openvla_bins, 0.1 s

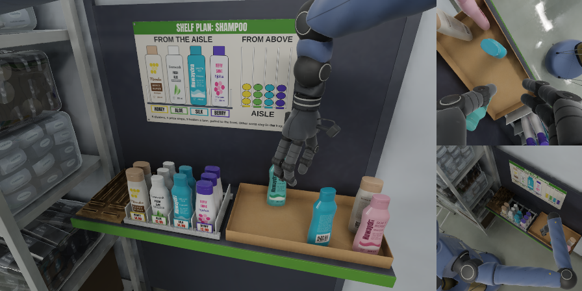R 203 69 691, 0 89 46, -76 30 -58, 45, tips 0 -35 177, 15 33 178, -15 33 178. Base. Camera 605, -2 -89 -45

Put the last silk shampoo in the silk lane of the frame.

146 131 123 128 156 140 74 128 128 128 128 128 128 128 128 128 128 128 128
